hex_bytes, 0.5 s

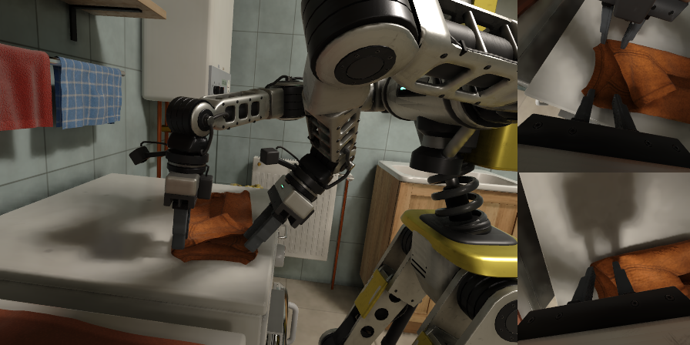R -119 242 525, -5 100 0, -8 0 100, 32. L 7 240 534, -60 80 -4, -7 0 100, 32. Base. Camera 1120, 2 22 98, 100 -8 0

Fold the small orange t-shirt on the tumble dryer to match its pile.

7F980989D7FE7EC800BB67A280F87F8087FD803B99800800800
